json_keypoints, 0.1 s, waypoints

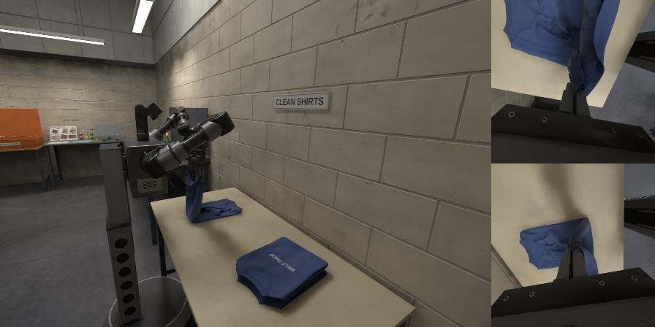R 351 -90 309, 0 0 -100, -100 2 0, 3. L 355 134 301, 0 0 -100, -100 1 0, 4. Base. Camera -87 -1366 722, 49 84 -24, 86 -51 2
{"right": {"points": [351.0, -90.2, 428.9, 362.3, -90.1, 308.9, 339.5, -89.6, 308.9]}, "left": {"points": [355.0, 133.8, 420.7, 343.4, 133.8, 300.7, 367.0, 133.5, 300.7]}, "base": [0.0, 0.0, 0.000]}

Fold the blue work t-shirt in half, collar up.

{"right": {"points": [357.8, -98.0, 453.4, 370.3, -98.2, 333.4, 345.1, -97.8, 333.4]}, "left": {"points": [364.8, 133.7, 423.6, 352.2, 133.3, 303.6, 378.1, 132.8, 303.7]}, "base": [0.7, 0.0, 0.000]}
